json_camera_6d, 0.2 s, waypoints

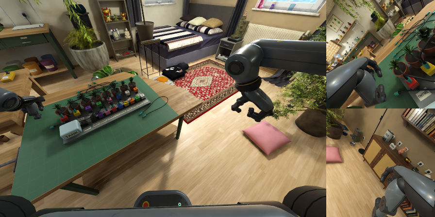R 328 27 429, 1 68 74, 84 40 -38, 28, tips 17 16 107, 27 77 109, 6 44 74, -13 41 66. L -605 25 535, -17 67 72, 59 66 -47, 10, tips 17 -28 107, 26 -65 109, 6 -44 75, -13 -40 67. Base. Head -1 47. Camera 528, 0 -68 -74
{"right": {"position": [0.328, 0.027, 0.429], "rotation": [0.549, -0.619, 0.562, 0.835, 0.399, -0.378], "gripper": 0.028, "thumb": [0.017, 0.016, 0.107], "index": [0.027, 0.077, 0.109], "middle": [0.006, 0.044, 0.074], "ring": [-0.013, 0.041, 0.066]}, "left": {"position": [-0.605, 0.025, 0.535], "rotation": [0.792, -0.338, 0.509, 0.586, 0.657, -0.475], "gripper": 0.010, "thumb": [0.017, -0.028, 0.107], "index": [0.026, -0.065, 0.109], "middle": [0.006, -0.044, 0.075], "ring": [-0.013, -0.040, 0.067]}, "base": [0.000, 0.000, 0.000], "head": [-0.026, 0.828]}

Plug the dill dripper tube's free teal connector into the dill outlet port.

{"right": {"position": [0.328, 0.027, 0.430], "rotation": [0.549, -0.618, 0.562, 0.836, 0.398, -0.378], "gripper": 0.028, "thumb": [0.018, 0.015, 0.107], "index": [0.026, 0.076, 0.109], "middle": [0.006, 0.044, 0.075], "ring": [-0.013, 0.041, 0.067]}, "left": {"position": [-0.620, 0.048, 0.555], "rotation": [0.833, -0.232, 0.503, 0.506, 0.688, -0.520], "gripper": 0.010, "thumb": [0.017, -0.028, 0.107], "index": [0.025, -0.065, 0.109], "middle": [0.006, -0.044, 0.075], "ring": [-0.013, -0.041, 0.066]}, "base": [0.000, 0.000, 0.000], "head": [-0.026, 0.828]}
